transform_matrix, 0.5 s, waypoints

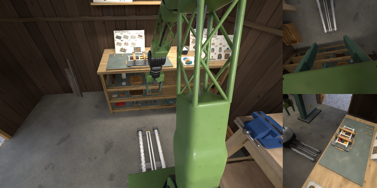R 631 0 996, 0 0 -100, 0 100 0, 80. Base. Camera 22 182 1528, 73 -11 -67, -15 -99 0
matrix: -1.000 0.001 0.000 0.631 0.001 1.000 -0.001 0.000 0.000 -0.001 -1.000 0.996; gripper: 0.080
base: 0.000 0.000 0.000

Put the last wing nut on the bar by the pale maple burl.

matrix: -1.000 0.001 0.000 0.631 0.001 1.000 -0.001 0.000 0.000 -0.001 -1.000 0.866
